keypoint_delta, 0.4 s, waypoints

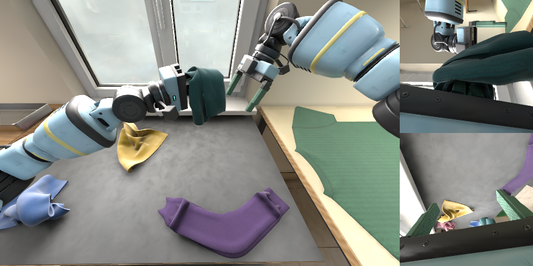R 130 220 402, -40 90 -16, 37 0 -93, 108. L 24 143 362, 91 -10 41, -2 96 29, 4. Base. Head 0 43. Camera 610, 0 68 73, 100 0 0

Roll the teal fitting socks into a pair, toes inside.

R500500499 L501505500504496490499503503 B499500500
